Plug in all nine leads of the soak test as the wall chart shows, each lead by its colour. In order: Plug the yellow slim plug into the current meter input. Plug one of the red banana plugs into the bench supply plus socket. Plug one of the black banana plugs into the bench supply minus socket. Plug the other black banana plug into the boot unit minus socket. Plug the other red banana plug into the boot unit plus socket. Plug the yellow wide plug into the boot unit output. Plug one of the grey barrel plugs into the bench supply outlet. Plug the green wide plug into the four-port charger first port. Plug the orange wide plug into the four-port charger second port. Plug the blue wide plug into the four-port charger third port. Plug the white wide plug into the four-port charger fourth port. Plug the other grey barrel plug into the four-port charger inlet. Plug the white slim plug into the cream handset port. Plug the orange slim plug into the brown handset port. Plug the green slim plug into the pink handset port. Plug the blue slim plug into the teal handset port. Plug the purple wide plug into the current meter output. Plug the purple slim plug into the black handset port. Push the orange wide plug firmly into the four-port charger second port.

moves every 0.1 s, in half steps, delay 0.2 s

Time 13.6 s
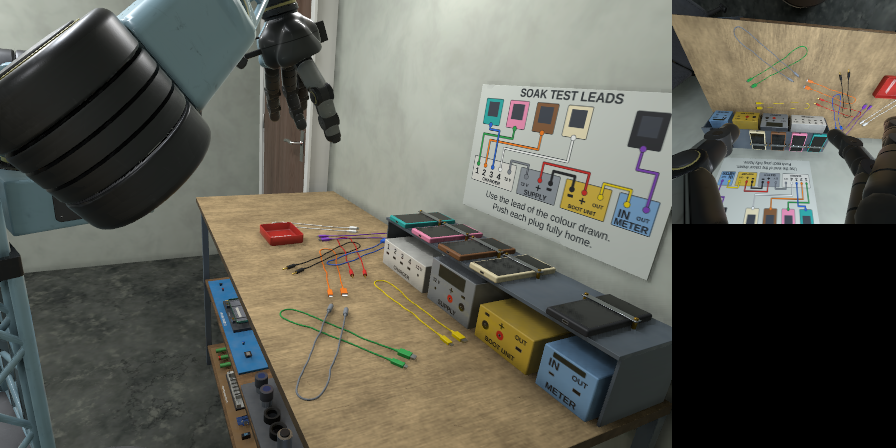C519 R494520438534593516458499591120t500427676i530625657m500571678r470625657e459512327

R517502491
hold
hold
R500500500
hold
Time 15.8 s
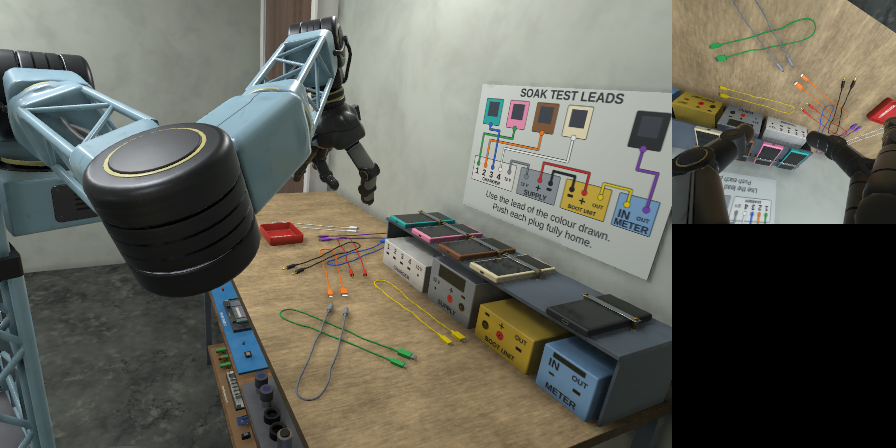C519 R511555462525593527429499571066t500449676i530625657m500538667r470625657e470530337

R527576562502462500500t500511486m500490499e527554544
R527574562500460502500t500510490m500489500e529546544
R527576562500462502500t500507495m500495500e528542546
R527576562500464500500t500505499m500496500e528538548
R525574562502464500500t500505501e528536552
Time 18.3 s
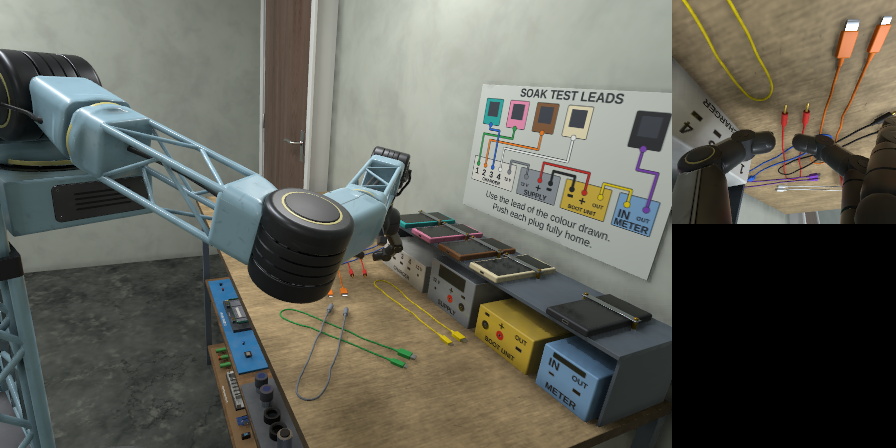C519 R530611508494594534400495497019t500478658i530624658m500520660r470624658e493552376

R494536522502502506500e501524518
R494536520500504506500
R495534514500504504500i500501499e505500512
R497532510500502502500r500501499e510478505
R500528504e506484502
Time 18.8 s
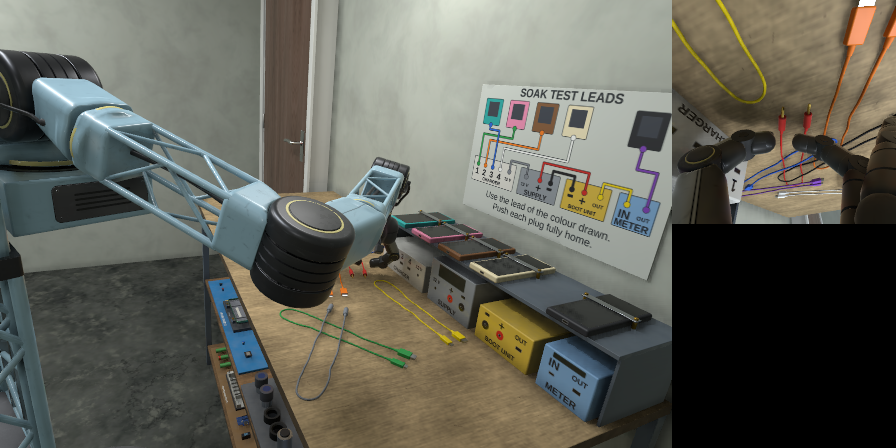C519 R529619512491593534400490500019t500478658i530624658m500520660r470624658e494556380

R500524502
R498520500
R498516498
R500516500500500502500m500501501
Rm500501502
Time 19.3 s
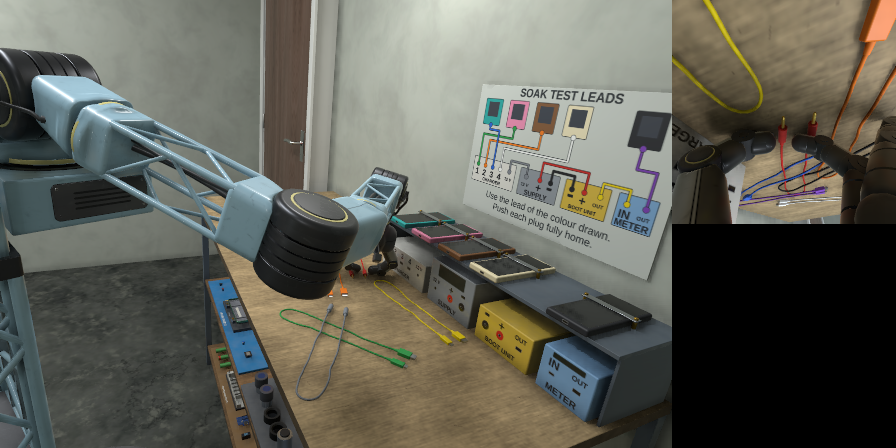C519 R529623513491593535400490500018t500478657i530623658m500519659r470623658e494554381

Rt500499502
R496514500t500498503m500502503
hold
hold
Rt500498504
Rt500497504m500503503
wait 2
R496510500t500496504
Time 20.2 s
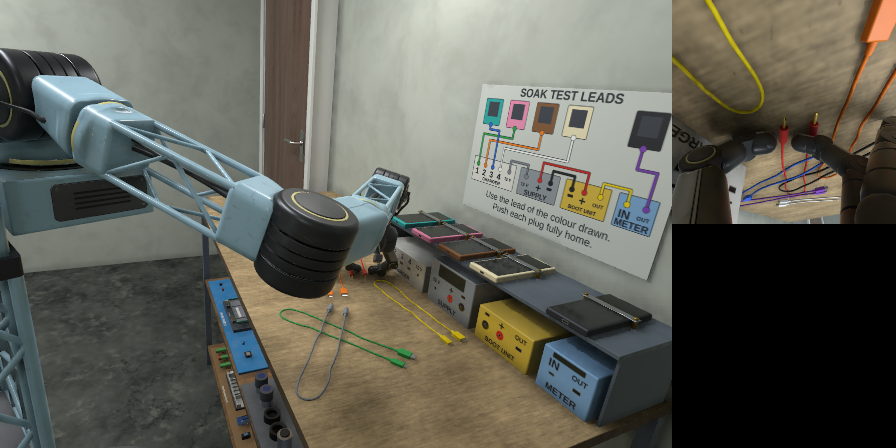C519 R529623513490593535401490500016t500479657i530623658m500519660r470623658e495553381

R496506500m500504502
R498506500m500504502
hold
hold
Rm500501501
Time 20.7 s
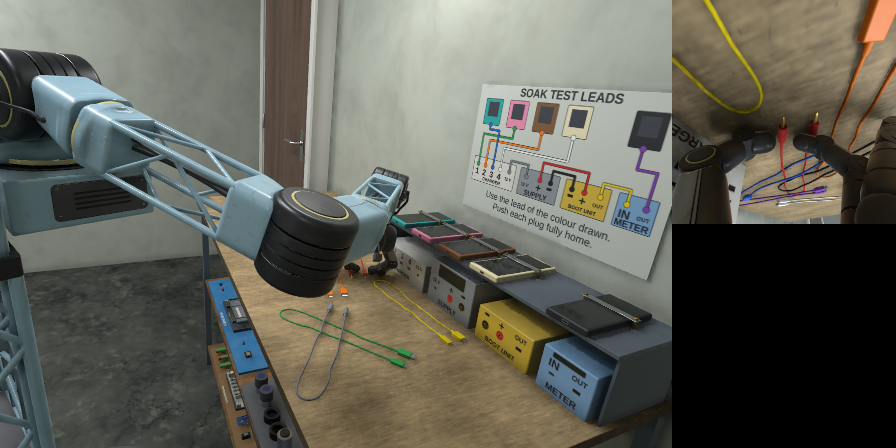C519 R529623513490593534401490500020t500478658i530623658m500521661r470623658e495553381

hold
Rt500496503
Rm500501500
hold
Rt500496502m500500499
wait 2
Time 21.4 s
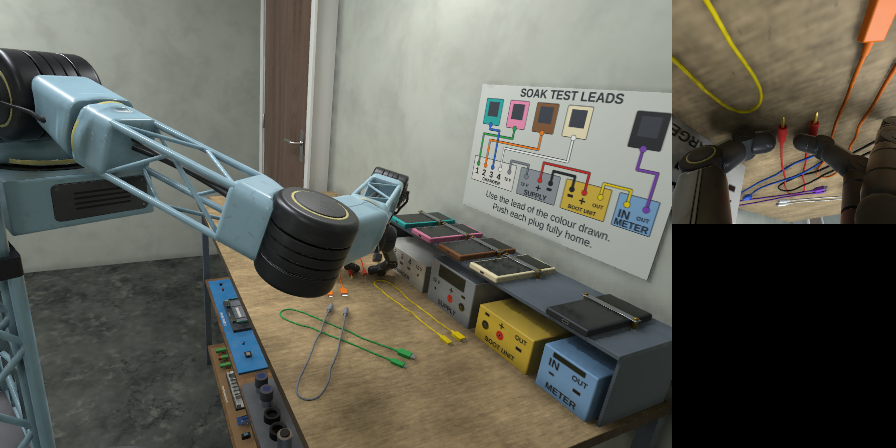C519 R529623513491593534400490500020t500478658i530623658m500521661r470623658e495553381

hold
R501506492t500502501m500496500
R499504486t500504500m500495500
R499504486t500504500m500495500
Rt500503500m500495500
R500502500t500503500m500495500
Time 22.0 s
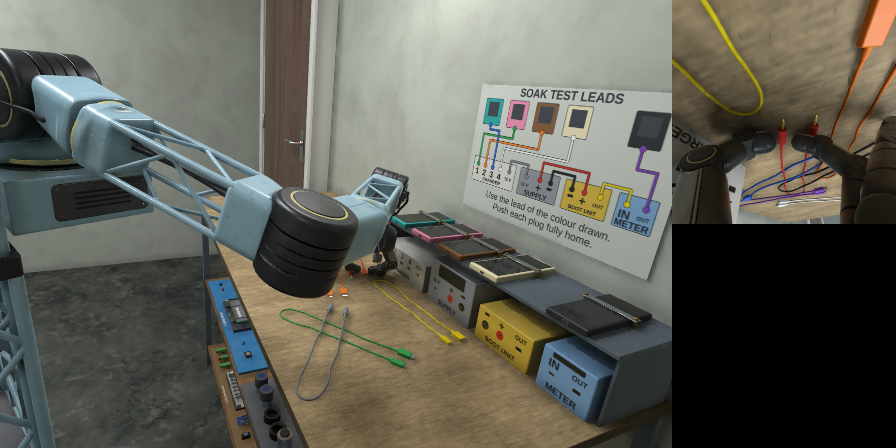C519 R529623512491593534400490500015t500479658i530623658m500518660r470623658e494553380

Rt500503500m500495500
Rt500503500m500495500
Rt500504501m500495500
Rt500501499i500501499m500495497r500501499
Ri500499501r500499501
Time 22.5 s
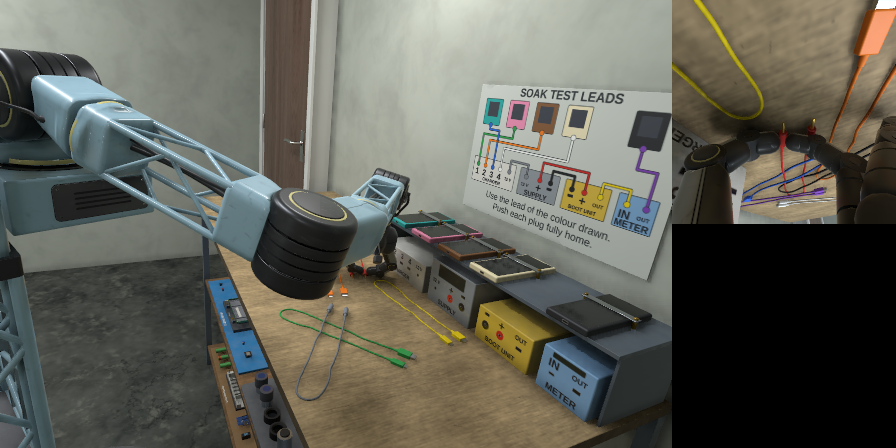C519 R529623511490593535401490500004t500484657i530623658m500511660r470623658e494553379

Rt500501498i500498501r500498501
Ri500498501r500498501
R500500500t500504499i500498501m500494497r500498501
R500496500i500495504r500495504e498506500
R500492500t500505498m500493496
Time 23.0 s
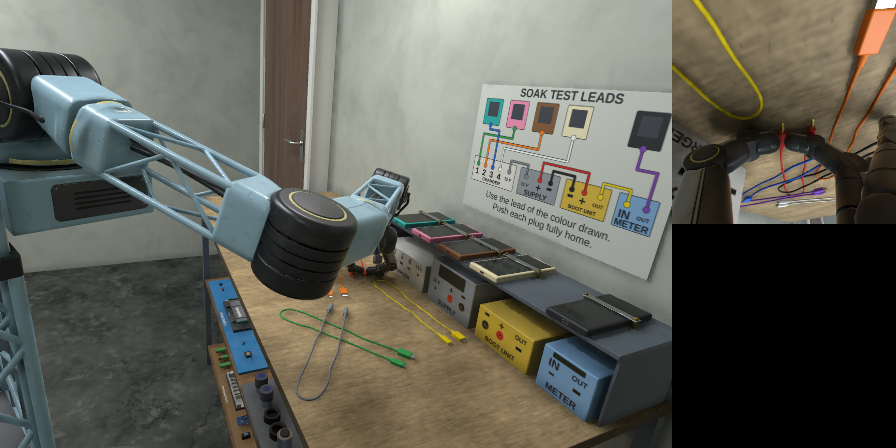C519 R529623511490593535401490500004t500483657i530621660m500510660r470620660e494553379

R500488500i500494505m500492496r500494505
R500486500t500506497i500492505m500491495r500492505
R500486500i500492505m500490495r500492505
R500490500t500507496i500492505m500489494r500492505
Ri500492505m500488494r500492505
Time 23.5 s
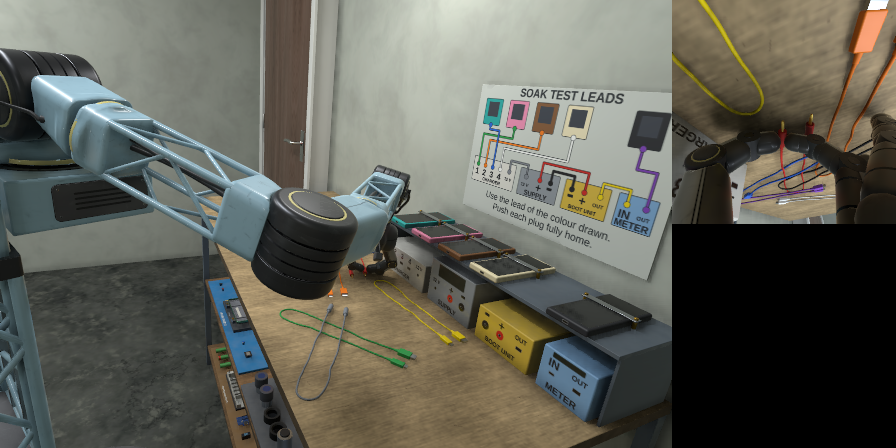C519 R529621511490593535401490500003t500484658i530611667m500510660r470611667e494552379

Rt500508496i500492505m500488493r500492505
Ri500492504r500492504
R498500498i500493503r500493503
R495498484
R491494467t500509495i500496502m500486492r500497502e484502469
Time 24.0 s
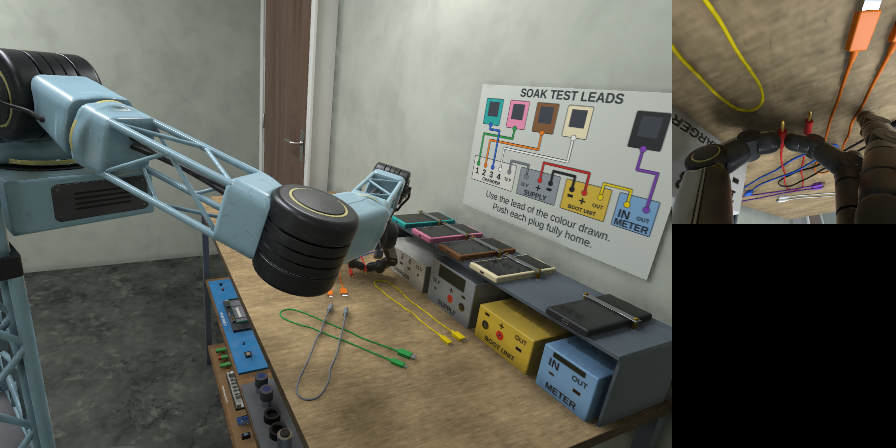C519 R529620511490593535401489500003t500484658i530599674m500510661r470599674e494552379

R486492449t500510494m500483490r500498501e476504452
R483494438t500509495m500485491r500498501e470502443
R483498434t500508496m500487493e467500441
R485502437e466500445
R486510447e470504455
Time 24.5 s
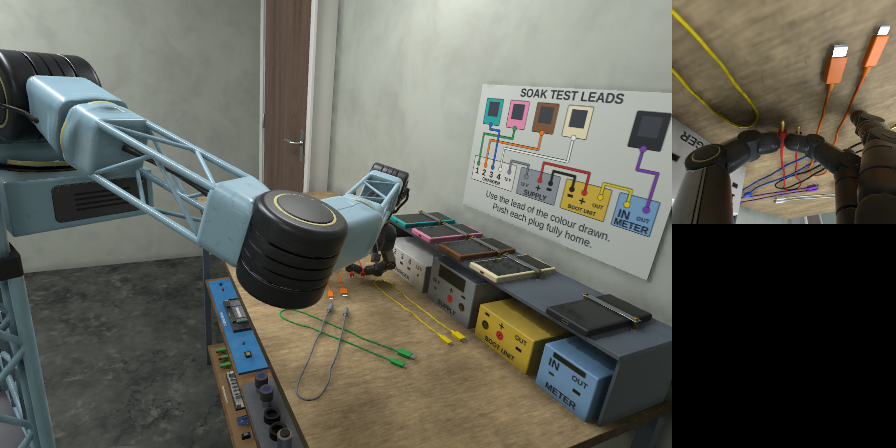C519 R526619499491593535401490500003t500484658i530595676m500510661r470595676e488552366

R489516459m500487492e477506468
R492518473e484508481
R495518484t500509495m500486491e489508489
R497516492t500510494m500483490e493506493
R498512496t500512493m500481488e496506498
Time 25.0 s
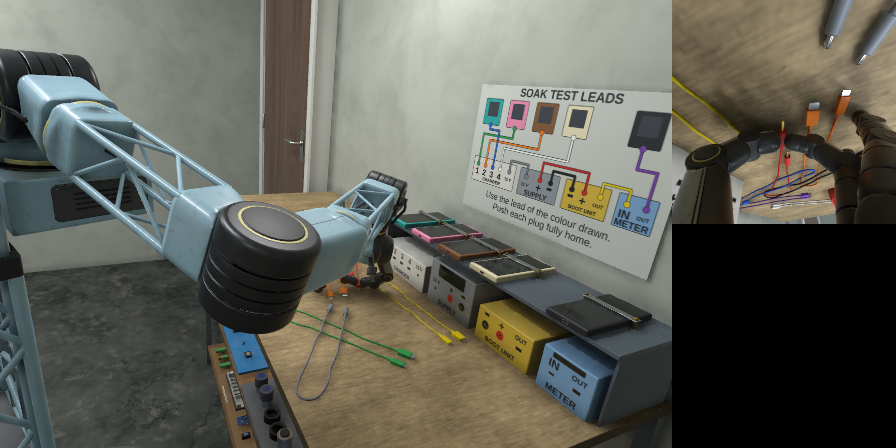C519 R523621488490593535401489500003t500484658i530598675m500510661r470595676e482553359

Rt500513492m500479486
R500508500500500494500t500515491m500477484
Rt500516490m500475482
Rt500517489m500474481
Rt500513492i500497502m500479487
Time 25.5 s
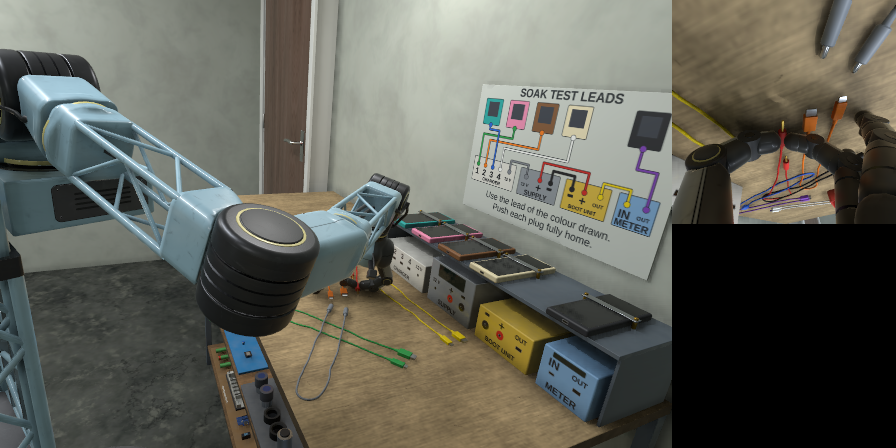C519 R523622487488593534401487501003t500484659i530599674m500510661r470595676e482553359

R500508500t500505497i500499501m500492496
R500510500t500499500i500499500m500501500
Ri500499500
Rt500498500i500498501
Rm500502500
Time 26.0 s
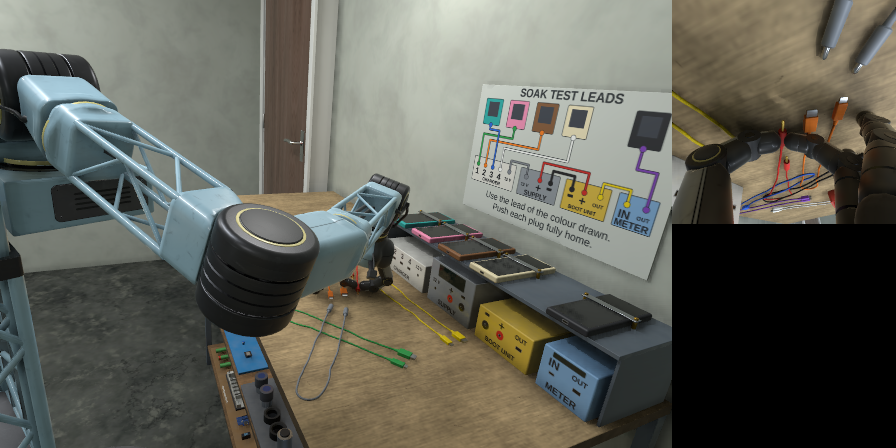C519 R523622487488593534401487501003t500484659i530602672m500510661r470595676e482553359

R498502500t500496500m500504500
R498486498t500494500i500503499m500508500r500510495
R500468494500500494500t500494499i500510494m500508499r500519489e497484488
R503458488500506494500t500497499i500517489r500520488e493482483
R505460484500516496500i500516489r500518488e490484479
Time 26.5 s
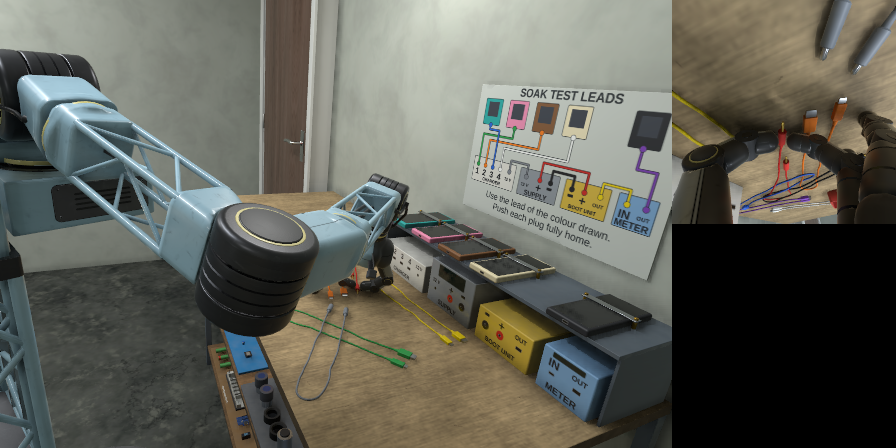C519 R523621487489593534401488501014t500479659i530604671m500516661r470600674e482552357

R508464477498528496500i500511491r500511492e484482471
R509464469498538494500i500506495r500507494e479482466
R509468463497548492500r500504496e473484460
R509476459497554492500e475488466
R511486459495556494500e480492474
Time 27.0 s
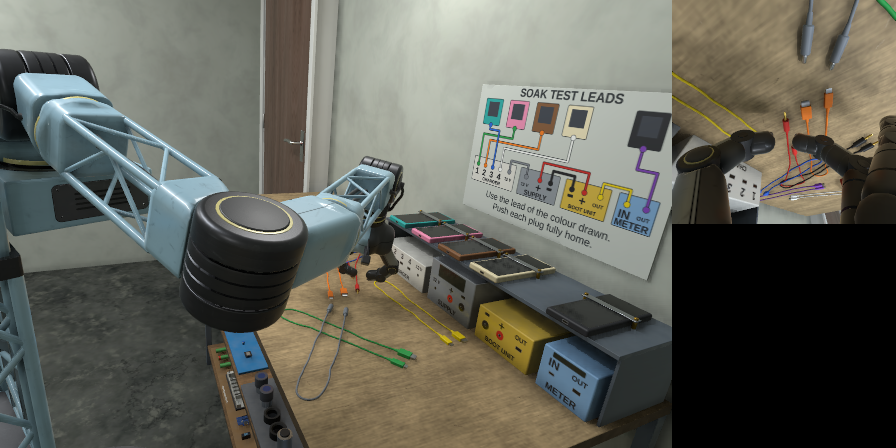C519 R525611482499594534402492519020t500477657i530623659m500520660r470621660e479548352

R511490461495556494500r500501499e485494483
R511492463493556493500e493498491
R509494465492556495500t500501500e498500498
R509496467492558495500e505500506
R511498467490558495500e511502513
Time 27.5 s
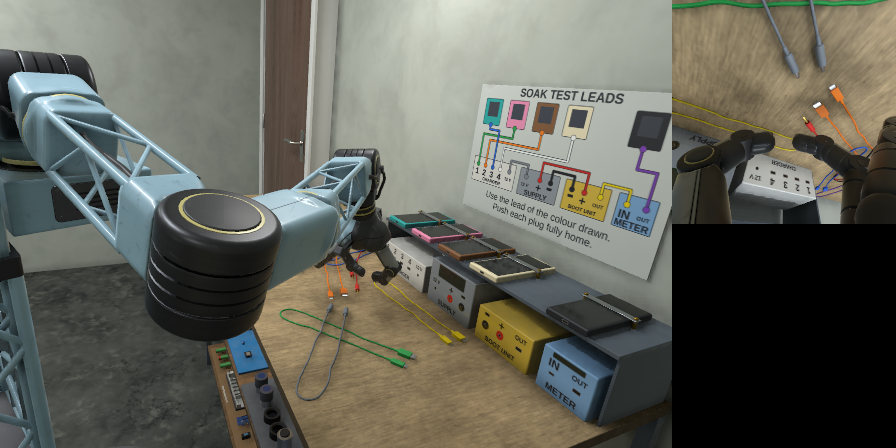C519 R528607471521595525424500565020t500477658i530624657m500520660r470624657e474546345

R509498467490556497500e516502521
R509500467490556499500e518502522
R509500469490558499500e524500528
R509500469490558499500e524504530
R509498469490556501500e532476531
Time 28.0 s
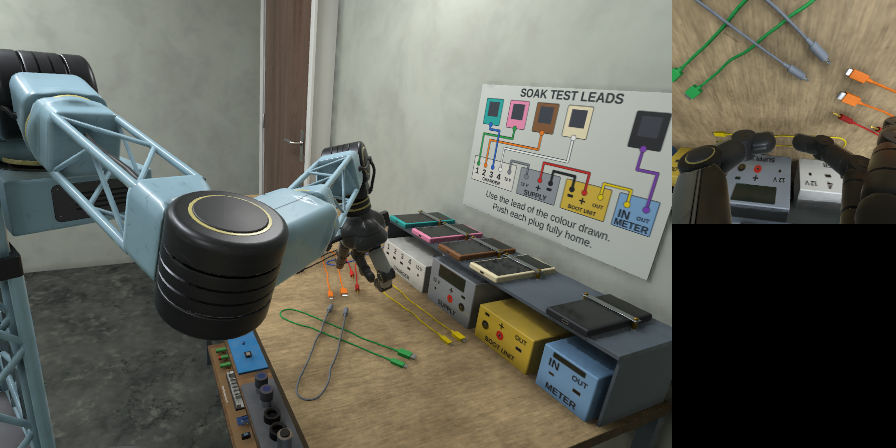C519 R531607461531595504466507594019t500478657i530624657m500520660r470624657e476547348

R509500469488556503500e544426528
R511498467490558503500e548386528
R511498467490558505500e540400527
R509496465492558505500e532414529
R509498465494558505500e526422528
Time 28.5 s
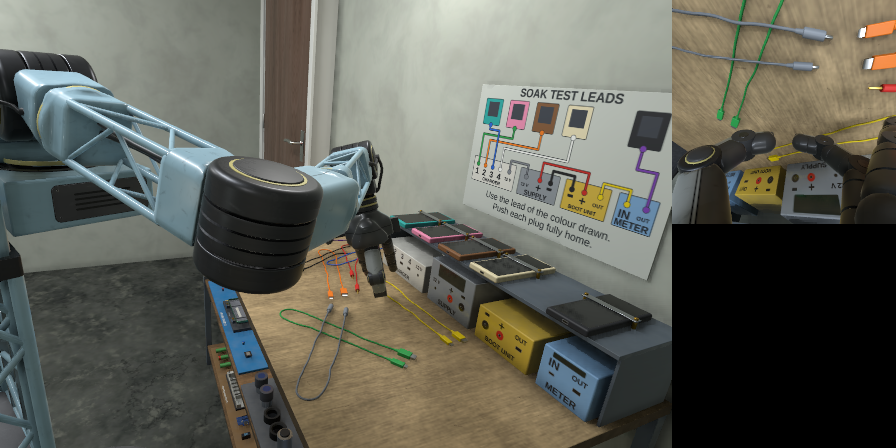C519 R533606451525594478523516596019t500478657i530624657m500520660r470624657e486530356

R511496463493558507500
R511496461495556508500
R512498457495556508500
R512496455495556508500
R514494453495554510500
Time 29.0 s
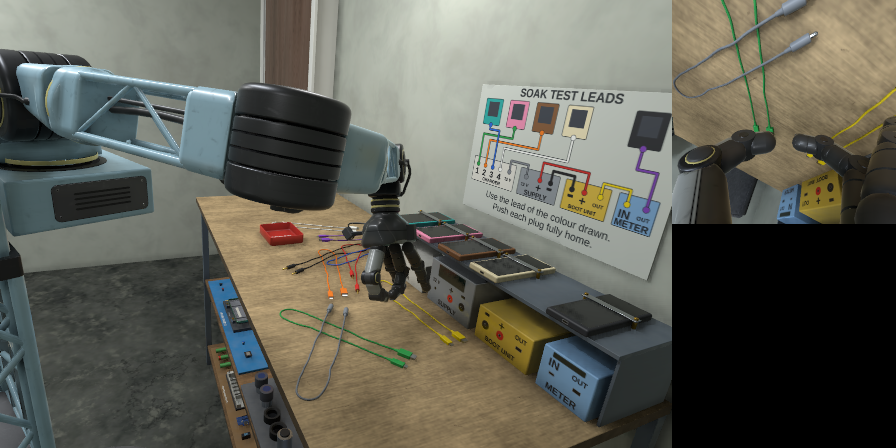C519 R536606442507594465563523574019t500478657i530624657m500520660r470624657e490520360

R514494451497550508500
R512494455498540506500
R509492461500528504500
R506494476500514502500
R503498488
